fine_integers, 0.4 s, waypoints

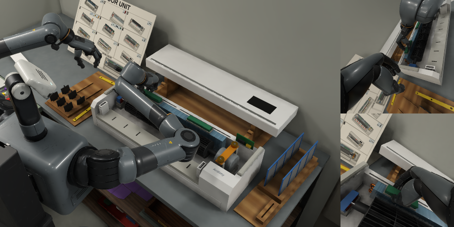R 603 -15 141, 5 13 -99, 99 -17 2, 17, tips 17 29 124, 25 62 125, 6 63 124, -14 43 56. L 515 209 255, 3 0 -100, -66 75 -2, 35, tips 17 -21 124, 26 -73 125, 6 -73 124, -13 -41 66. Base. Camera -378 -718 1165, 62 37 -69, 51 -86 0
60280,-1499,14137,-23458,-19787,-1819,1686,1693,2934,12354,2487,6230,12521,560,6310,12425,-1360,4317,5599,51454,20942,25539,-10996,29102,-184,3535,1667,-2073,12408,2586,-7257,12482,560,-7259,12436,-1313,-4050,6645,0,0,0

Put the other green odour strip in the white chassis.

60262,-1636,13797,-23300,-19639,-2159,204,1950,4630,11865,2385,5294,12202,560,5718,12205,-1340,4326,5600,51460,20928,25538,-10996,29103,-184,3560,1725,-2071,12357,2626,-7284,12488,560,-7336,12416,-1317,-4050,6655,0,-2,-1
